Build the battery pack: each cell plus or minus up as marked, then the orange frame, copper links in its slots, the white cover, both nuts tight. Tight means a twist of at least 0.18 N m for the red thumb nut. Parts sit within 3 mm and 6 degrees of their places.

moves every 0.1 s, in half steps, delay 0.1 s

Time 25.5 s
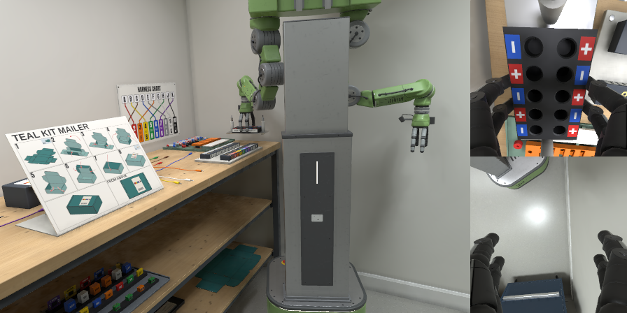C513 R701584626500600500555500583126t518426647i518574647m482574647r482426647e627524645 L511569737500600500464500407087t518551647i518448647m482448647r482551647e531526665

L495508505
L491520510
L488528513500500500500
L489532511
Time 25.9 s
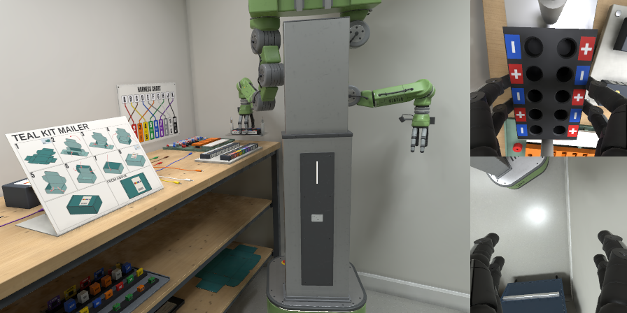C513 R701584626500600500555500583126t518426647i518574647m482574647r482426647e627524645 L509573738500600500464500407087t518551647i518448647m482448647r482551647e530527666

L491530510
L495526505
L498518499
L501512496
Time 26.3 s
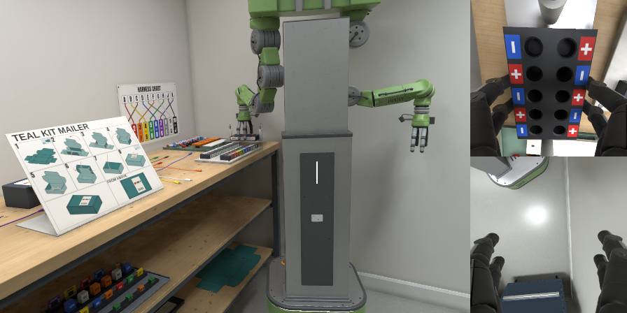C513 R701584626500600500555500583126t518426647i518574647m482574647r482426647e627524645 L507582741501600499464500407087t518551647i518448647m482448647r482551647e529530668

L501508498
L501504498
L502500499
L503498497
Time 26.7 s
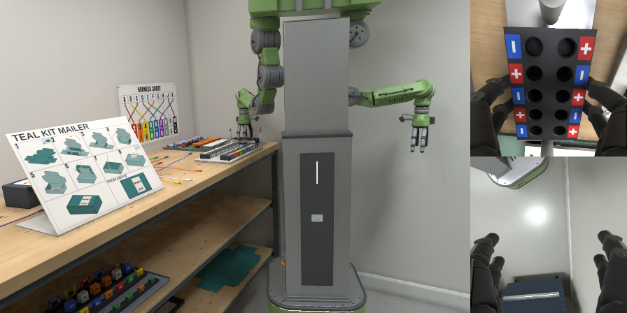C513 R701584626500600500555500583126t518426647i518574647m482574647r482426647e627524645 L507586741500600500464500407087t518552647i518448647m482448647r482552647e529531668

L501500496
hold
hold
L502496494
L503494495499502498500
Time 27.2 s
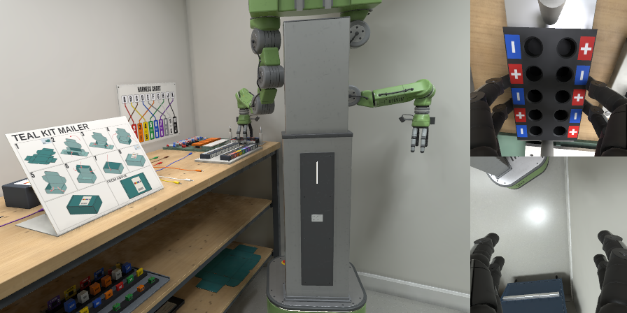C513 R701584626500600500555500583126t518426647i518574647m482574647r482426647e627524645 L507586741500600500464500407087t518551647i518448647m482448647r482551647e529531668

L508492492
L513488491e503504495
L518488488
L517486490
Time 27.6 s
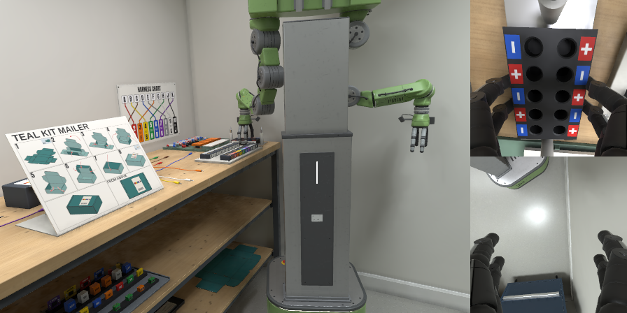C513 R701584627500600500555500583126t518426647i518574647m482574647r482426647e627525645 L509587740501600499463499407087t518551647i518448647m482448647r482551647e530532667

L513490491
L508496494
L504496499
L502498499
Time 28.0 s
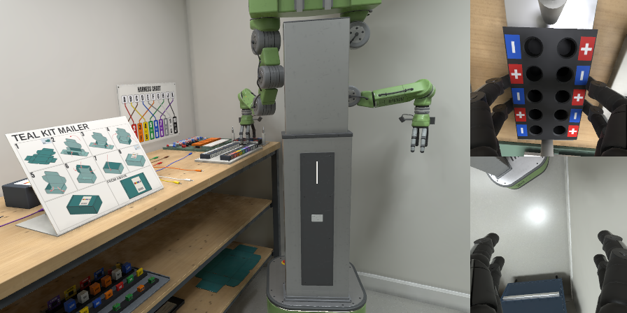C513 R701584626500600500555500583126t518426647i518574647m482574647r482426647e627525645 L511587739500600499463499407087t518551647i518448647m482448647r482551647e531532665

L502500499
hold
L501502498
hold
hold
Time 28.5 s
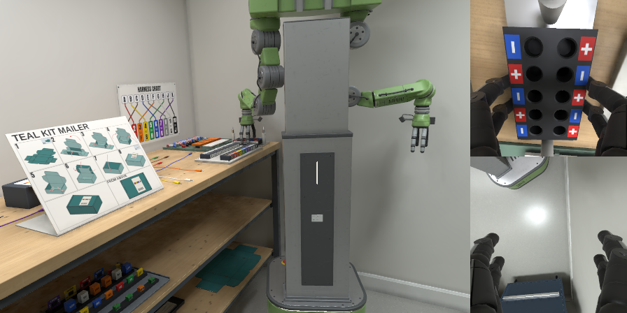C513 R701584626500600500555500583126t518426647i518574647m482574647r482426647e627525645 L511587739501600499463500407087t518551647i518448647m482448647r482551647e531532665

L501510496t500483500i500526499m500526499r500474499
Lt500501500i500501500m500501500r500500501
Li500499500m500499500r500501500
Lt500501500i500499500m500499500r500501500
Lt500501500i500499500m500499500r500501500
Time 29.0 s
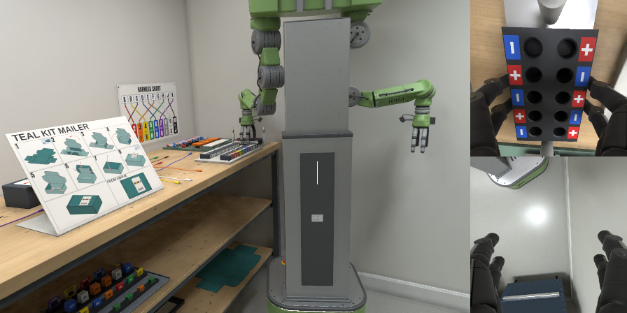C513 R701584626500600500555500583126t518426647i518574647m482574647r482426647e627525645 L512588739501600500463500407092t518553647i518446647m482446647r482554647e531532665

L499500498t500503500i500498500m500498500r500502500
Lt500510499i500491500m500492500r500509499
Lt500508500i500491500m500490500r500510500
Lt500504500i500495500m500494500r500506500
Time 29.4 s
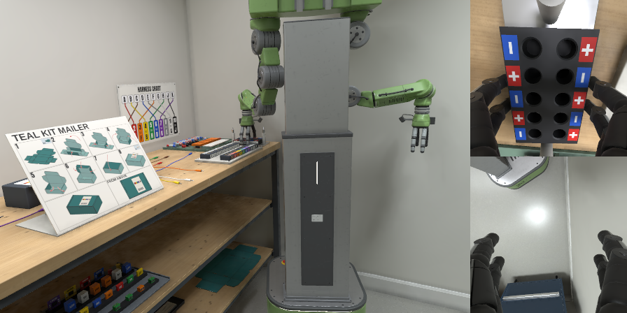C513 R701584626500600500555500583126t518426647i518574647m482574647r482426647e627525645 L511588739501600499463500407103t518560646i518441647m482441647r482558647e531533665

Li500500499m500500499r500500499
L498494499m500502500
L498484499
L489468503501494498500
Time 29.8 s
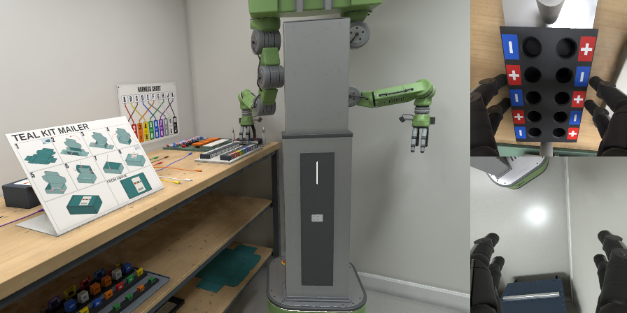C513 R701584626500600500555500583126t518426647i518574647m482574647r482426647e627525645 L511587739501600499463500407106t518561647i518439646m482439647r482561646e531533665

L473454509501488496500
L450448516500480494500
L430450522500470492500
L416452527501464490500
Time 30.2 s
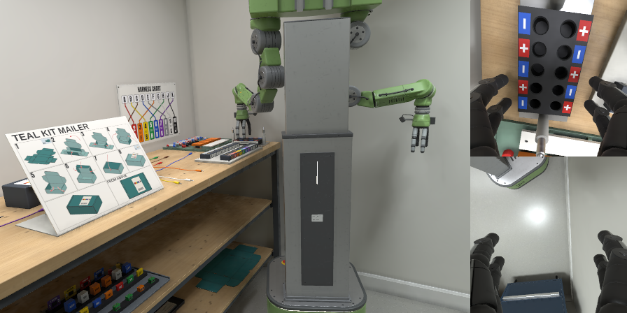C513 R701584626500600500555500583126t518426647i518574647m482574647r482426647e627525645 L504578741504600500474501403107t518561647i518439646m482439647r482561646e528529669

L411452530501462490500
L411452530500464492500
Re500498500 L414452528500464492500e445464549
L414450526501462490500e440460546
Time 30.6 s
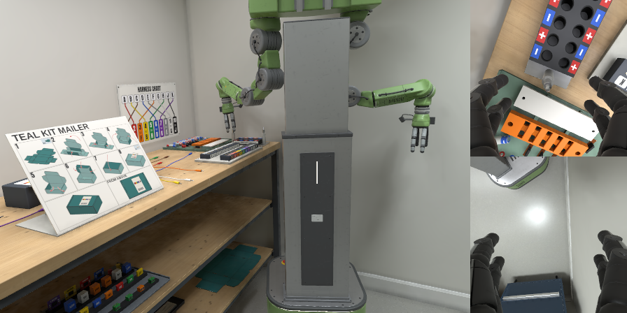C513 R701584626500600500555500583126t518426647i518574647m482574647r482426647e627525645 L485568748512599502502502400107t518561647i518439646m482439647r482561646e518521681

L416452527503464490500e439456543
L416452527502464492500e437452541
L414450528502462492500e435450540
L416452527502464492500
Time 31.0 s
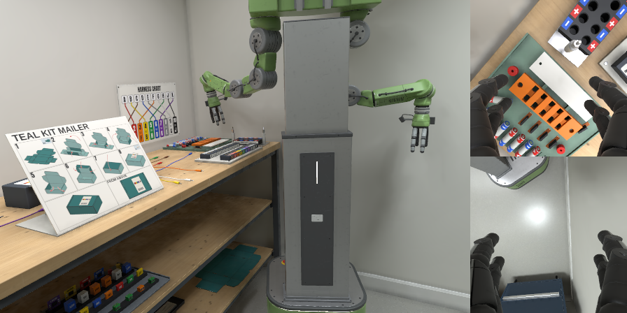C513 R701584626500600500555500584126t518426647i518574647m482574647r482426647e627524645 L466557755518598507530501405107t518561647i518439646m482439647r482561646e504511691

L418452526502466492500
L432460521502470492500
L453470514501478496500
L476482506501488498500
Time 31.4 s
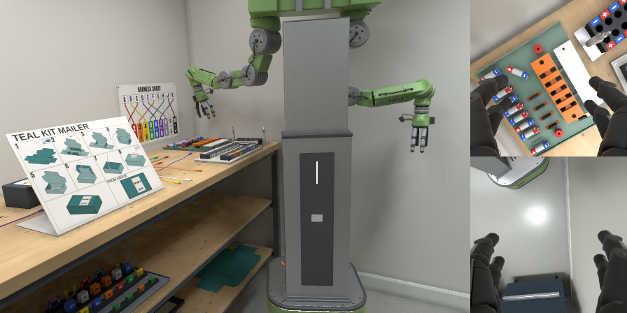C513 R701584626500600500555500583126t518426647i518574647m482574647r482426647e627524645 L450549760523597512552498415107t518561647i518439646m482439647r482561646e490499698

L494490500502496501500
L501496498
hold
L502498499
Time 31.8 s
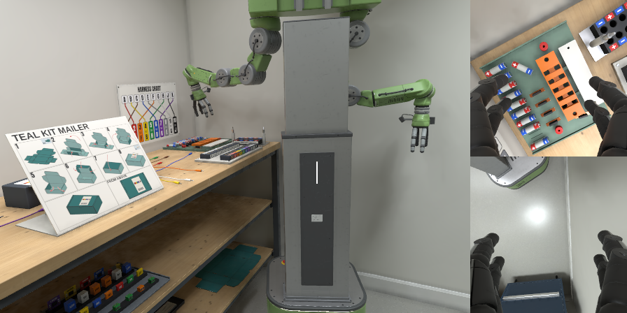C513 R701584626500600500555500583126t518426647i518574647m482574647r482426647e627524645 L447547761523596513555499416107t518561647i518439646m482439647r482561646e488496699

hold
hold
L502498501
hold
hold
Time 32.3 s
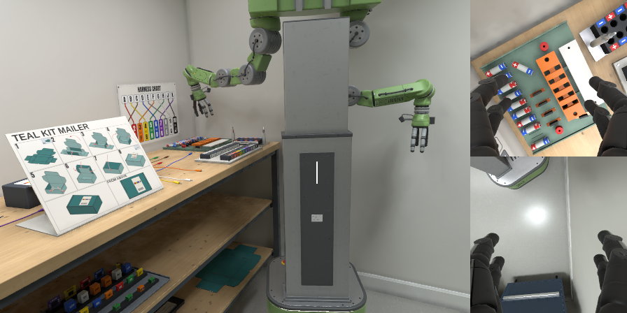C513 R701584626500600500555500583126t518426647i518574647m482574647r482426647e627524645 L447547761522597513555499416107t518561647i518439646m482439647r482561646e488496699

hold
B502504500
B509513500
B516522500
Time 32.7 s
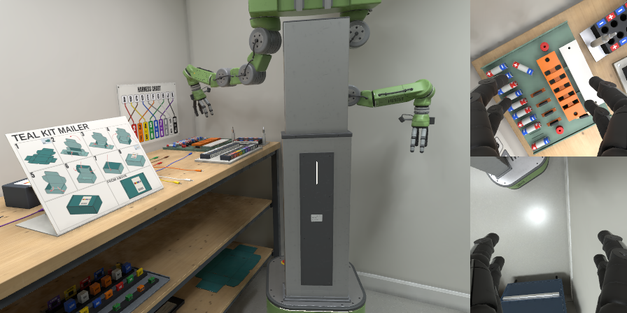C513 R701584627500600500555500583126t518426647i518574647m482574647r482426647e626524645 L447547762522597514555499416107t518561647i518439646m482439647r482561646e487496699

B517524500
B511517500
hold
hold
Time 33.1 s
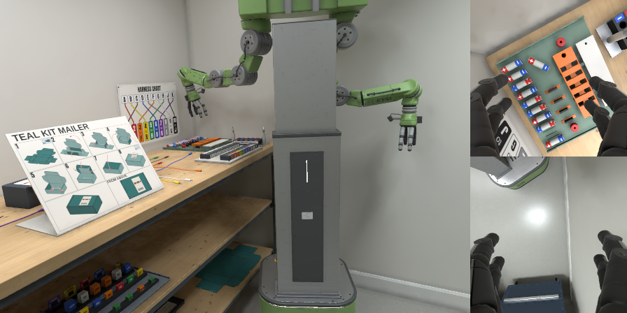C513 R690583636501600499555500584126t518426647i518574647m482574647r482426647e618524652 L436550771523596513555498416107t518561647i518439646m482439647r482561646e479496706

hold
hold
hold
hold
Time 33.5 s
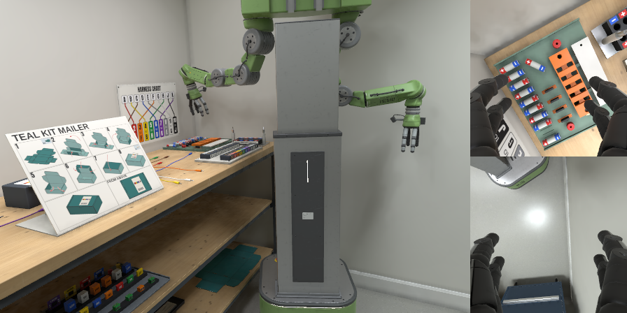C513 R694585632499600500555500583126t518426647i518574647m482574647r482426647e619524652 L441546767522597514555500416107t518561647i518439646m482439647r482561646e480496706

hold
hold
L503496497
hold
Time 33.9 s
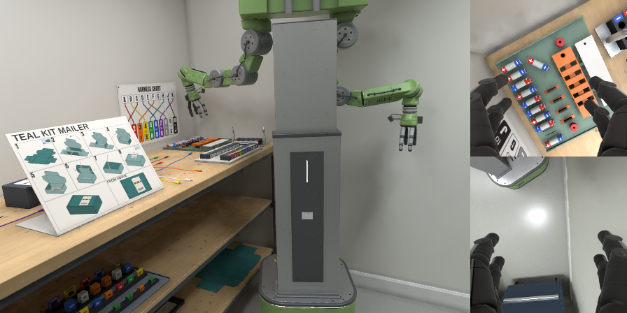C513 R692584634500600500555500584126t518426647i518574647m482574647r482426647e618524652 L438548769523596513555499416107t518561647i518439646m482439647r482561646e479496706

L508496494499498502500t500496500i500507501m500505500r500493501
L504504499499492502500t500490500i500512501m500510500r500487501
L502514507498484501500t500490500i500513500m500511500r500487500
L501522511493476502500t500491500i500511500m500511500r500489500
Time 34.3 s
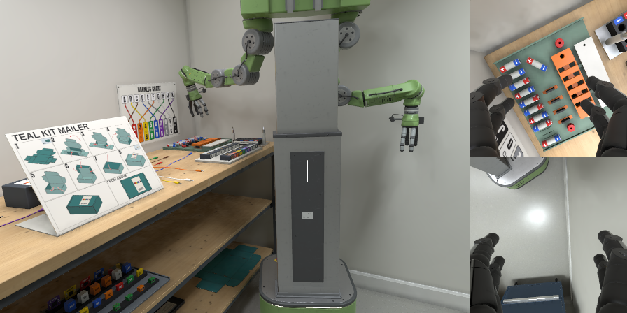C513 R693584633500600500555500583126t518426647i518574647m482574647r482426647e618524652 L439548769521597514558499419092t518555647i518446647m482445647r482552647e480497706

L505528512493468502500t500494500i500511500m500511500r500489500
L508530510493466504500t500495500i500512500m500511500r500488500
L510528509495464505500t500494500i500512500m500511500r500488500
L510526509495464505500t500493500i500512500m500512500r500488500
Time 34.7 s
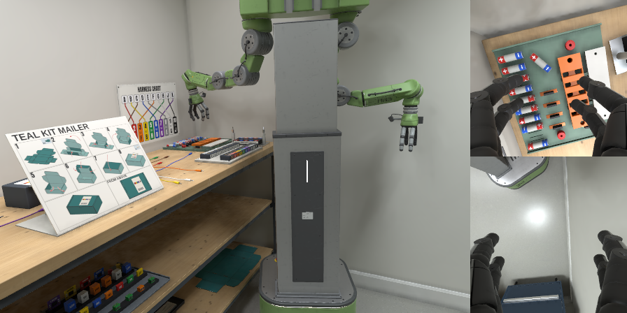C513 R692584634500600500555500583126t518426647i518574647m482574647r482426647e618524652 L440555772516598512576496435071t518547647i518460647m482458647r482539647e482499707

L508528510493466504500t500492500i500512500m500512500r500488500
L507530512493466504500t500490500i500512500m500512500r500488500
L507530512493464504500t500488500i500512500m500513500r500489500
L507528512493464504500t500488500i500506500m500506500r500495500
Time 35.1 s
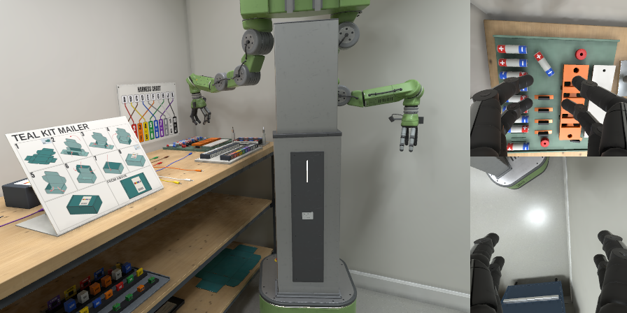C513 R693584633500600500555500583126t518426647i518574647m482574647r482426647e618524652 L441561775510599510590495457047t518536647i518474647m482471647r482525647e484501709

L508528510493466504500t500488500i500505500m500506500r500496500
L508528510495466505500t500497499i500505498m500506498r500495498
L508528510495464505500t500488496i500520493m500522493r500480493
L509528513493464504500t500496500i500501500m500502500r500499500
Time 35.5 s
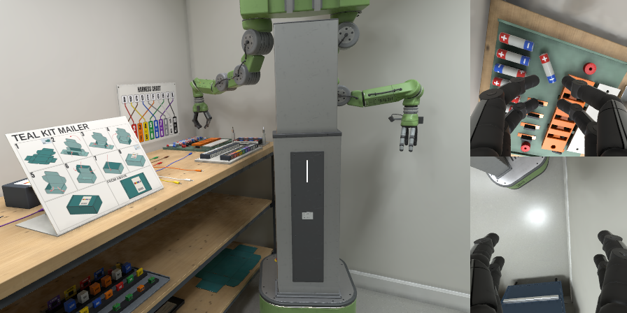C513 R693584633500600500555500583126t518426647i518574647m482574647r482426647e618524652 L442569778504600506599496487023t518524646i518484645m482483645r482516645e486502712

L507530512493466504500t500491498i500509497m500509497r500491497
L508528510493468504500t500501502i500490503m500491503r500510503
L506522508495474505500m500493502
L505514505497480503500
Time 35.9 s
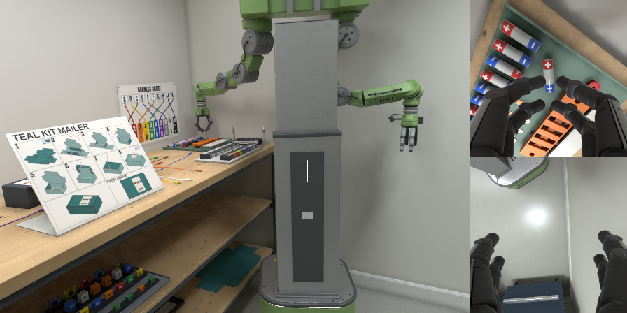C513 R693584633500600500555500583126t518426647i518574647m482574647r482426647e618524652 L444576780501600501599499511019t518519646i518484645m482484646r482516645e486500717

L503506503499488502500
hold
hold
hold
hold
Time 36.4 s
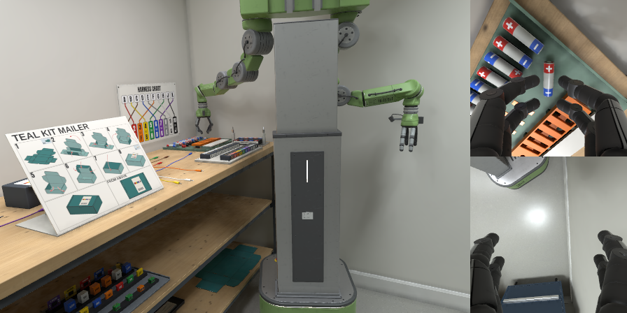C513 R693584633500600500555500583126t518426647i518574647m482574647r482426647e618524652 L444577781500600501599500516024t518520647i518480646m482480647r482520646e486499718

hold
hold
L501498496
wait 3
L501508498t500498500i500502500m500503500r500498500
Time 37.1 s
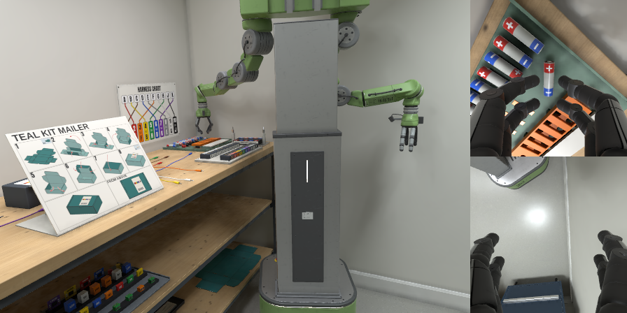C513 R693584633500600500555500583126t518426647i518574647m482574647r482426647e618524652 L444577781500600501599500516024t518520647i518480646m482480647r482520646e486500717

L500518500498500499500t500493498i500509497m500510497r500491497
L502530501t500498499i500503499m500504499r500497499
L502536501500502500500t500501501i500499501m500498501r500501501
L502534501t500503501
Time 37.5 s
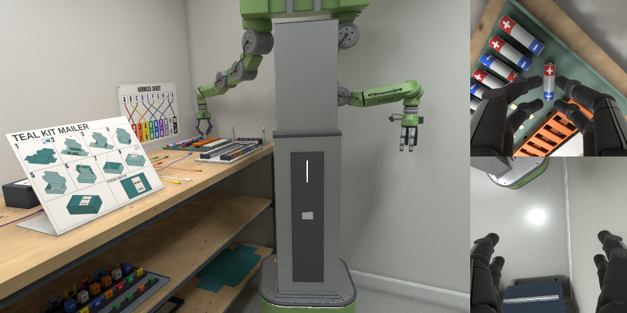C513 R693584633500600500555500583126t518426647i518574647m482574647r482426647e618524652 L444582781500600500599500516015t518516645i518485645m482486645r482515645e485499720

L500524500t500502501m500496501
L501516498
L501510496r500501500
hold
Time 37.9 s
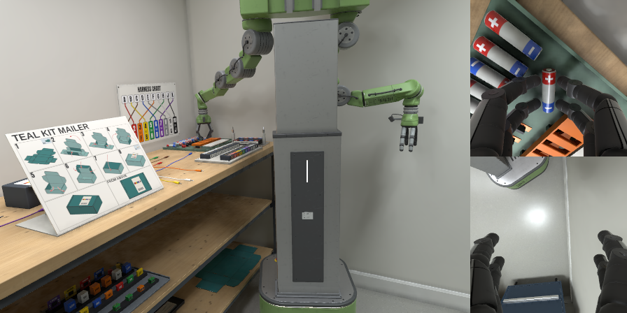C513 R693584633500600500555500583126t518426647i518574647m482574647r482426647e618524652 L444587781500600500599500515021t518518647i518482647m482481647r482518647e484498721

hold
hold
L502498499t500497500i500503500m500503500r500497500
Lt500495500i500505500m500505500r500495500
Lt500495500i500505500m500505500
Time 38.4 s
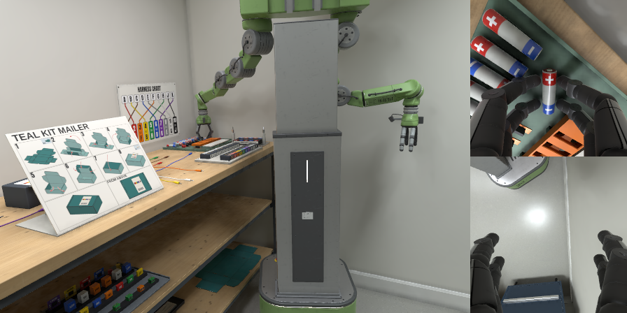C513 R693584633500600500555500583126t518426647i518574647m482574647r482426647e618524652 L444588781500600500599500515018t518517647i518483647m482482647r482518647e484498721

Li500502500m500505500r500495500
Lt500494497i500510496m500509496r500491496
Lt500482491i500527486m500526487r500474487
Lt500471484i500540474m500539475r500461475
Lt500470482i500543471m500542472r500459472
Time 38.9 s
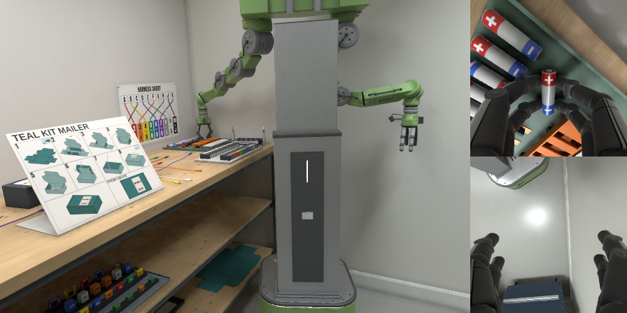C513 R693584633500600500555500583126t518426647i518574647m482574647r482426647e618524652 L444588781500600500599500515012t518514646i518486646m482486646r482514646e484498721

Lm500541472
L501490498i500542472
L501484498
L503476497
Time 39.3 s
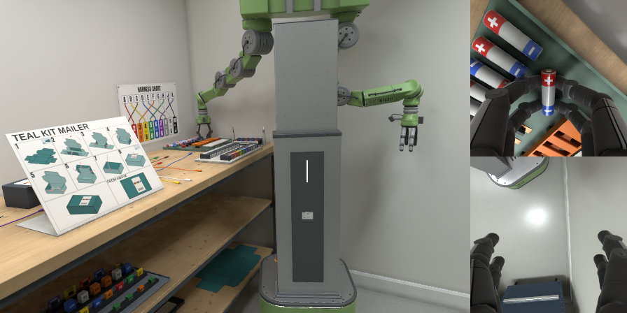C513 R693584633500600500555500583126t518426647i518574647m482574647r482426647e618524652 L443586782500600500599500515011t518513646i518486646m482486646r482513646e484498721

L503470497e506508493
L502472499
L503482497
L501490496
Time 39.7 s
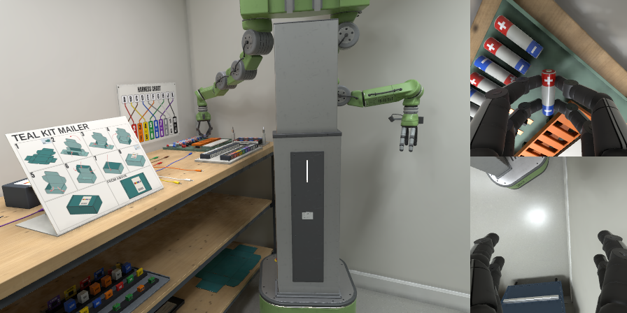C513 R693584633500600500555500583126t518426647i518574647m482574647r482426647e618524652 L444582782500600500599500515011t518513646i518486646m482486646r482513646e485500719

hold
hold
hold
L495496488500516500500
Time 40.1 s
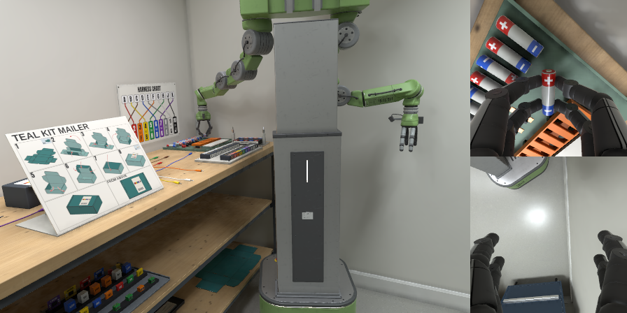C513 R693584633500600500555500583126t518426647i518574647m482574647r482426647e618524652 L443581781500600500599500515011t518513646i518486646m482486646r482513646e485499719

L487496478500536500500
L491498481500562500500
L496498491500584500500
L501498498500596500500
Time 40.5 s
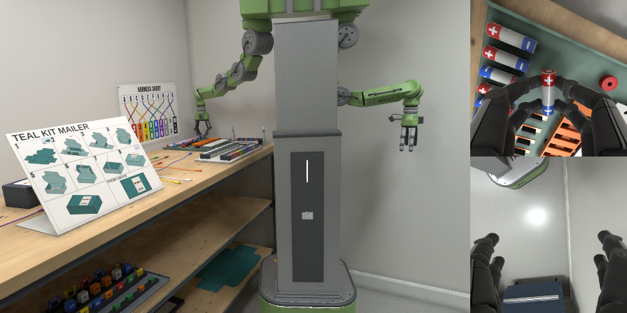C513 R693584633500600500555500583126t518426647i518574647m482574647r482426647e618524652 L441581778500600500596500472011t518513646i518486646m482486646r482513646e485502717

L502496499500598500500
L502498499500598500500
L501498498500598500500
L501496498500598500500
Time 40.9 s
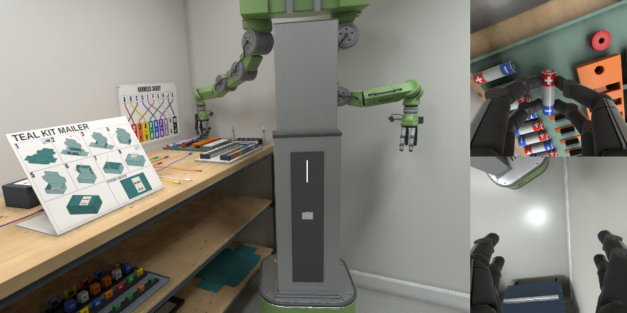C513 R693584633500600500555500583126t518426647i518574647m482574647r482426647e618524652 L442582779500600500559499420011t518513646i518486646m482486646r482513646e485503717

L503496497500598500500
L503496497500598500500
L503498497500598500500
L501498498500598500500
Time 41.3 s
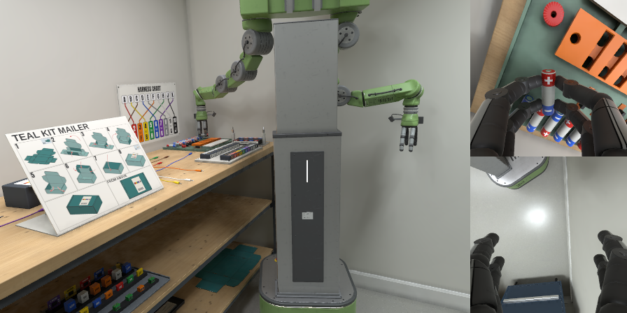C513 R693584633500600500555500583126t518426647i518574647m482574647r482426647e618524652 L441581778500600499490499400011t518513646i518486646m482486646r482513646e485504717

L501498498500592500500
L501502498500558500500
L503510497
L502514499
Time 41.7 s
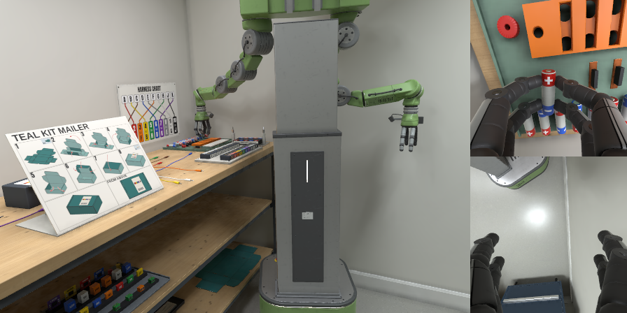C513 R693584633500600500555500583126t518426647i518574647m482574647r482426647e618524652 L441582778500600499441499420011t518513646i518486646m482486646r482513646e485505717

L502520499
L501518498502500501500
L501516496
L501510496
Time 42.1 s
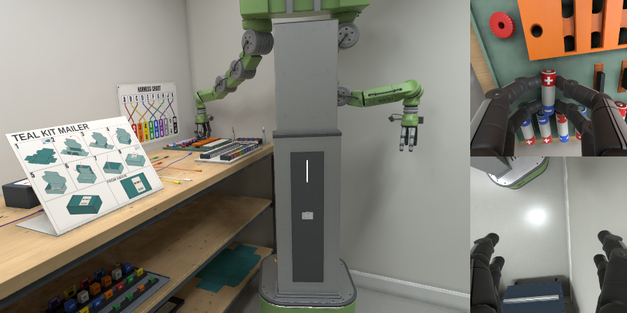C513 R693584633500600500555500583126t518426647i518574647m482574647r482426647e618524652 L441587779500600500440500420011t518513646i518486646m482486646r482513646e485504718

L502504499t500478488i500534481m500533481r500468482
Lt500492496i500513495m500512495r500488495
L501498498t500501500i500500501m500500501r500501500
L501498498t500501500i500499500m500499500
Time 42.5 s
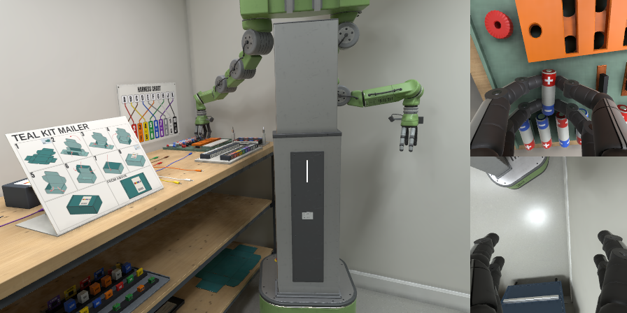C513 R693584633500600500555500583126t518426647i518574647m482574647r482426647e618524652 L442588779500600500441500420013t518514646i518486646m482486646r482514646e485504718

Lt500501500i500498500m500499500r500501500
Lt500501499i500498499m500498499r500501499
Lt500502499i500497499m500498499r500502499
Lm500498500
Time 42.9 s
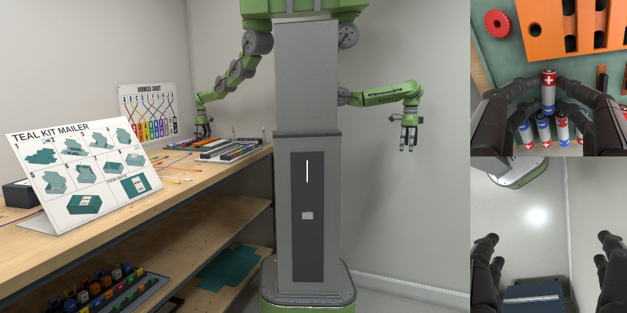C513 R693584633500600500555500583126t518426647i518574647m482574647r482426647e618524652 L441588779500600500441500420017t518516646i518483646m482483646r482517646e484504718

Lt500501500m500498500
L503498497505500505500t500501501i500499501r500502501
L505496497509500513500t500502501m500498500
L508494494515500521500
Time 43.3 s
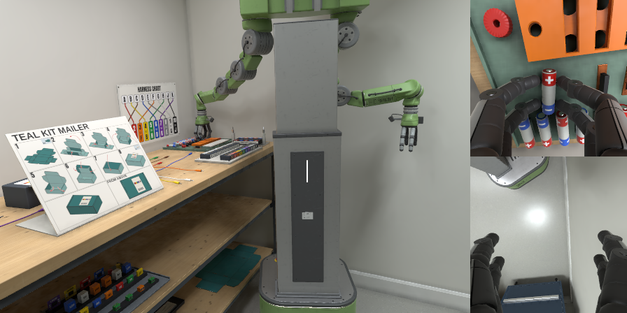C513 R692584633500600500555500583126t518426647i518574647m482574647r482426647e618524652 L441588779497600502441500420021t518518646i518481646m482481646r482518646e485506717

L508494492519500528500
L511496491521500530500i500499500
L511496491523500531500
L511498491525500532500
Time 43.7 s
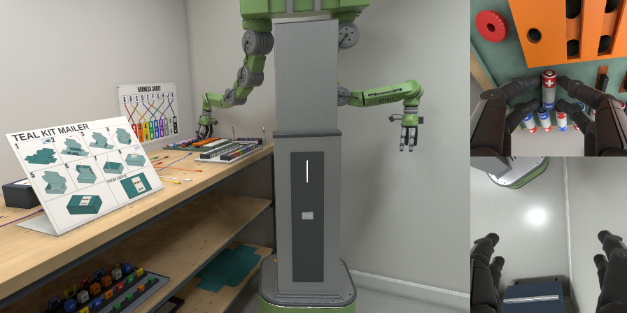C513 R693584633500600500555500583126t518426647i518574647m482574647r482426647e618524652 L443586778475595518441500419023t518519646i518481646m482480646r482519646e499524701

L510498492524500533500
L510500492522498533500
L510500492521500530500i500499501
L508500492517500523500i500498501
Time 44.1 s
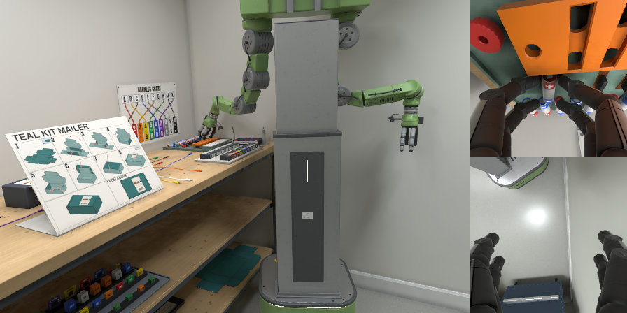C513 R693584633500600500555500583126t518426647i518574647m482574647r482426647e618524652 L444585777454583533441500419023t518519646i518481646m482480646r482519646e510533689

L505502495512500516500
L503502497508500508500
hold
L501502498499500502500i500498501
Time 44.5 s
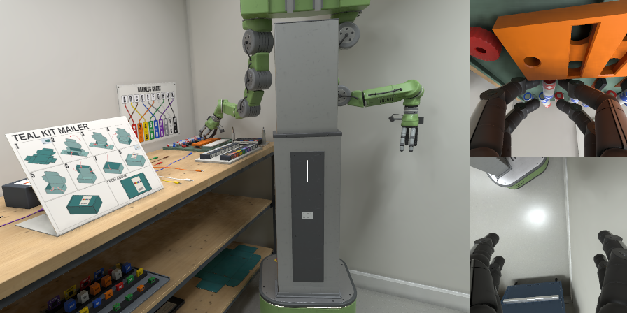C513 R693584633500600500555500583126t518426647i518574647m482574647r482426647e618524652 L445585776448577538441500419023t518519646i518481646m482480646r482519646e513536685

Lt500498501i500501501m500502501r500498501
Lt500496500i500504500m500504500r500496500
Lt500495500i500505500r500495500
Lt500495500i500505500m500505500r500494500
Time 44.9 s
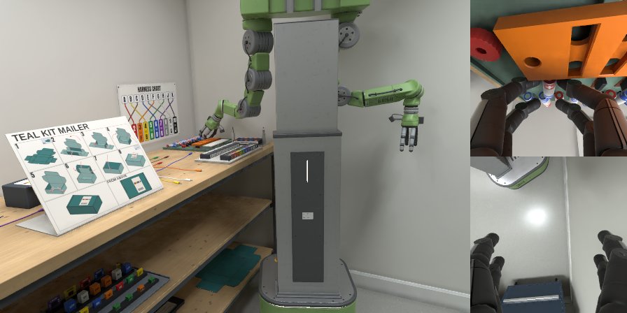C513 R693584633500600500555500583126t518426647i518574647m482574647r482426647e618524652 L445585776448577538441500419019t518517647i518482647m482482647r482517647e513536685

Lt500495500i500506500m500505500r500495500
Lt500501500i500501500r500495500
Lt500501500m500505500r500495500
Lm500505500r500495500
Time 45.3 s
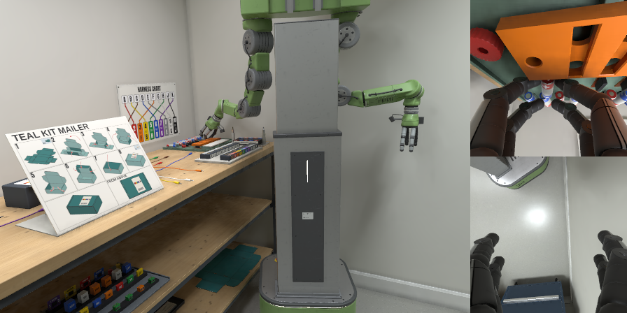C513 R693584633500600500555500583126t518426647i518574647m482574647r482426647e618524652 L445585776448577538441500419017t518515647i518482647m482488647r482511647e513536685

Lm500505500r500495500
Lm500505500r500495500
Lm500505500
Lt500487495i500518493m500516492r500484492
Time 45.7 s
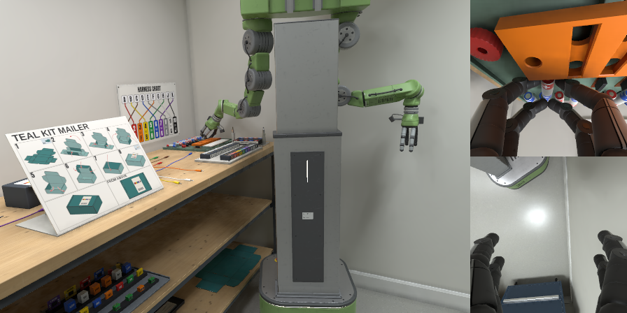C513 R693584633500600500555500583126t518426647i518574647m482574647r482426647e618524652 L445585776448577538441500419017t518515647i518482647m482492647r482506647e513536685

Lt500475488i500534482m500531480r500469479
Lt500468481i500545470m500541467r500459466
L499500498t500471482m500539469r500460468
L499496498
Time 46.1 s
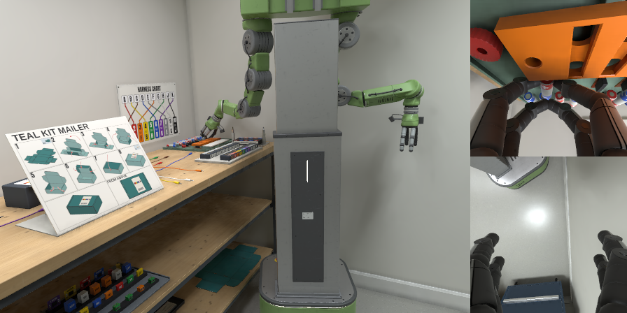C513 R693584633500600500555500583126t518426647i518574647m482574647r482426647e618524652 L445585777448577538441500419011t518511645i518483646m482495645r482504646e513536685

L499490498
L500480500t500477487i500538478m500533477r500466476
L500474500t500483492i500530485m500525485r500474484
L501476498t500488495i500524490m500519490r500480489
